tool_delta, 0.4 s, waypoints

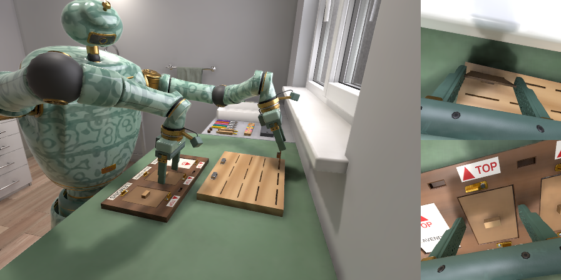R -121 346 654, -13 99 3, -27 -1 -96, 84. L 249 271 748, 39 91 -11, -28 0 -96, 75. Base. Camera 377, 1 34 94, 100 -2 0

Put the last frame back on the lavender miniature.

R529498425499535502506 L534507410499499500497 B500500500
